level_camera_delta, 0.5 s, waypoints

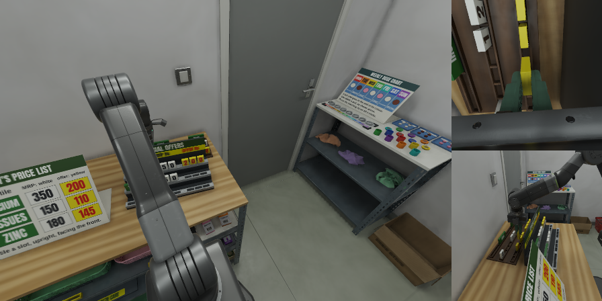R -376 607 704, 0 100 0, 29 0 -96, 11. Base. Camera 734, 0 66 75, 100 0 0

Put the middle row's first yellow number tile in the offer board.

R546373469500500500489 B500500500
